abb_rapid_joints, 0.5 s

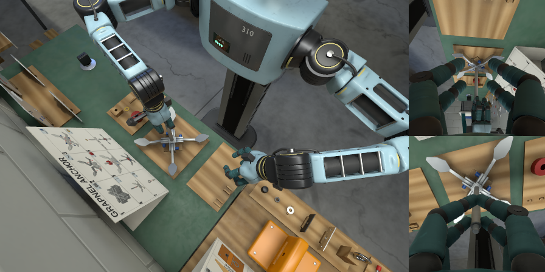R joints 85 33 -88 112 -94 90 2, 405 -65 200, 0 0 -100, -22 -97 0, 0, tips 19 -4 129, 19 5 130, -19 11 130, -19 -14 130. L joints 63 85 -64 129 -73 71 44, 369 218 238, 3 -46 -89, 100 7 0, 30, tips 18 23 131, 19 -23 131, -19 -24 131, -19 23 131. Torso joints 761. Base. Camera 561 230 843, -31 -22 -92, -63 77 3
T_ROB_R: MoveAbsJ [85.2,32.7,-88.5,111.7,-94.2,90.2,1.8], vmax, fine, tool0;
T_ROB_R: g_MoveTo 0.0;
T_ROB_R: Set_thumb [18.6,-4.4,129.3];
T_ROB_R: Set_index [18.6,5.4,129.8];
T_ROB_R: Set_middle [-18.6,11.3,130.4];
T_ROB_R: Set_ring [-18.6,-14.4,130.2];
T_ROB_L: MoveAbsJ [63.3,85.3,-64.0,129.2,-72.7,70.8,44.0], vmax, fine, tool0;
T_ROB_L: g_MoveTo 29.7;
T_ROB_L: Set_thumb [18.3,22.7,131.3];
T_ROB_L: Set_index [18.6,-23.2,130.7];
T_ROB_L: Set_middle [-18.6,-23.7,130.9];
T_ROB_L: Set_ring [-18.6,23.2,131.2];
Set_torso [760.7];
Set_base [0.0,0.0,0.0];

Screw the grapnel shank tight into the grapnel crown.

T_ROB_R: MoveAbsJ [85.5,36.2,-88.3,117.0,-93.7,90.6,75.5], vmax, fine, tool0;
T_ROB_R: g_MoveTo 0.6;
T_ROB_R: Set_thumb [18.6,12.1,119.6];
T_ROB_R: Set_index [18.6,-20.5,112.7];
T_ROB_R: Set_middle [-18.6,-17.6,112.7];
T_ROB_R: Set_ring [-18.6,14.1,114.3];
T_ROB_L: MoveAbsJ [63.7,85.3,-63.6,129.2,-72.3,71.3,44.2], vmax, fine, tool0;
T_ROB_L: Set_middle [-18.6,-23.6,131.0];
T_ROB_L: Set_ring [-18.6,23.3,131.2];
Set_torso [757.2];
Set_base [0.0,0.1,0.0];
